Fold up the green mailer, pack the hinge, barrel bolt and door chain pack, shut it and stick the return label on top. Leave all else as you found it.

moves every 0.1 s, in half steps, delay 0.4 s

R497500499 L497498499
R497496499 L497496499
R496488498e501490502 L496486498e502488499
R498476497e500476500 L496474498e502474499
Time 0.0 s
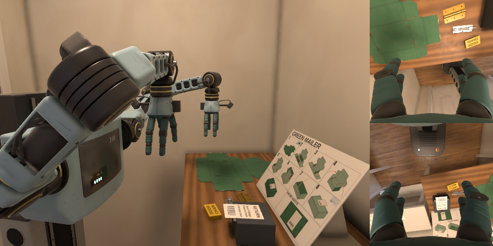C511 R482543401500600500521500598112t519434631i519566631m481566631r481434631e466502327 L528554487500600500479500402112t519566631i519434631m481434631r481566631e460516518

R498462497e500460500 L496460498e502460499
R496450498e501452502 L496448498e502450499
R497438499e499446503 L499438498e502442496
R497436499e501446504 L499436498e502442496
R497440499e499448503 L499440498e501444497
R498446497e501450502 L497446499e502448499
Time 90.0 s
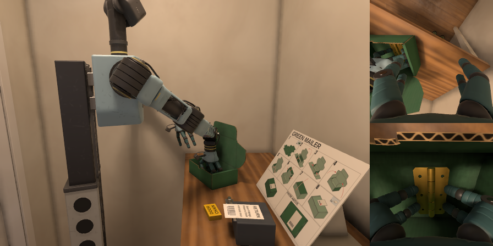C511 R530619514500600500456500590041t519472613i519529613m481529614r481472613e502533449 L502586547530595495463517591095t519555631i519444632m481443632r481557632e423511588

R495376482500496500500e556462451 Lt500488500i500512500m500511500r500489500
R503402450500482500500m500501500 Lt500488500i500512500m500511500r500489500
R509432412498466501500i500501500 Lt500488500i500512500m500511500r500489500
R518464378499452503500 Lt500495500i500511500m500512500r500489500
R522482359499444503500 Lt500496500i500505500m500511500r500494500
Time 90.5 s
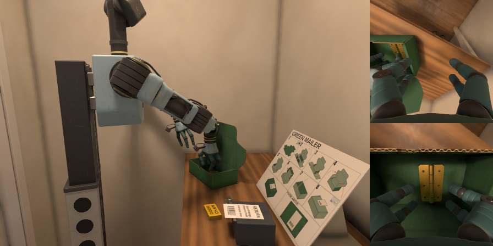C511 R530603513501600500455500590056t519464618i519536619m481536619r481464619e512529440 L502586547530595495463517591064t519539631i519459631m481456631r481543632e423511588

R522494349498440501500 Li500505500m500505500r500494500
R522496344498438501500 Lt500498499m500502499r500497499
R522498344498438501500e507472359 Lt500494498i500508498m500507498r500491498
R523498346498438501500 Lt500499500i500501500m500502500r500497500
R523498346497438502500 Lr500499500
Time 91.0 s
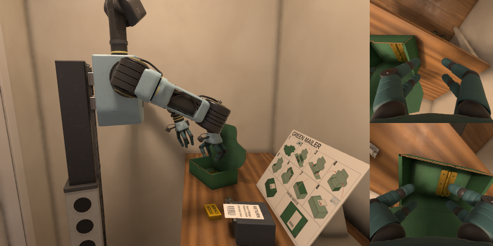C511 R533591493501600501432500573056t519464618i519536619m481536619r481464619e522527413 L502586547530595495463517591038t519526631i519472631m481472632r481529632e423511588

R522500349497440502500 Lt500503501
R519516365498446501500
R515540392498456501500
R510574431498472501500
R504600466
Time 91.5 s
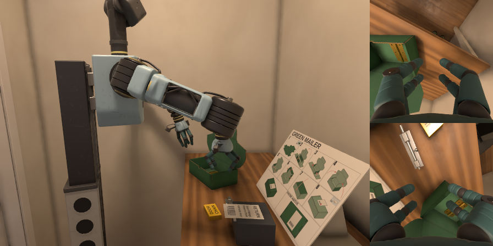C511 R538591460501600501406501535056t519464618i519536619m481536619r481464619e520521384 L502586547530595495463517591032t519524631i519476631m481475631r481524631e423511588

R499600488
R499584498
R497552499
hold
hold
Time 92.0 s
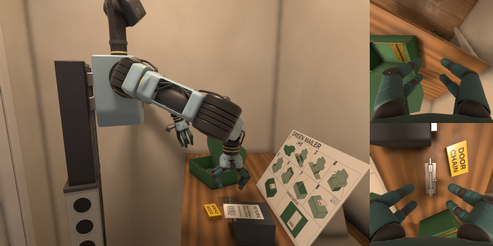C511 R541604443500600500401500511056t519464619i519536619m481536619r481464619e515523376 L502586547530595495463517591034t519525631i519475631m481475631r481525631e423511588

hold
hold
R504520502t500502499i500498500m500498500r500502500
R509540503500498500500t500506498i500491498m500491498r500508498
R508548504t500504498i500497499m500497499r500502499
